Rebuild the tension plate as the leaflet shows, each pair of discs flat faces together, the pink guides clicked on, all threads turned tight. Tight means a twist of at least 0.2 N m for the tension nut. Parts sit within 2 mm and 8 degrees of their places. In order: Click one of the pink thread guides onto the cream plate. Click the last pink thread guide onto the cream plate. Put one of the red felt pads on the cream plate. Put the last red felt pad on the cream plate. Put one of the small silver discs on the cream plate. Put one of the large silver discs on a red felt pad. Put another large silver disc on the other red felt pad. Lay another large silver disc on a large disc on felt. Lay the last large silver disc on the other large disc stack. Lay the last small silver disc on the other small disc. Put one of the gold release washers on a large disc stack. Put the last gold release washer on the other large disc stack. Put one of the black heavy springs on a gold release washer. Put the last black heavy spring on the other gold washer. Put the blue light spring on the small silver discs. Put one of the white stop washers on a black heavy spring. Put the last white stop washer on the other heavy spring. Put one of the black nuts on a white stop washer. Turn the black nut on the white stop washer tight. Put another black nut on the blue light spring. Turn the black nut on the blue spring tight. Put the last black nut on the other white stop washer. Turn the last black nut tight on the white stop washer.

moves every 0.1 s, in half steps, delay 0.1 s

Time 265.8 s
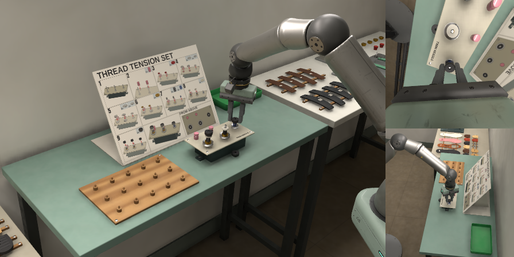C530 R541688589500600499417500556025e580589519

R500500502502616500500
R500500502502616500500
R500500502500616500500
R500500502500614500500
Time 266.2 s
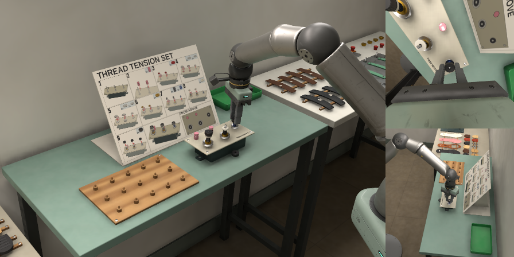C530 R541688590500600500491500600025e574593514

R500500502500596500500
R500500500500574500500
R500500500500542500500
hold
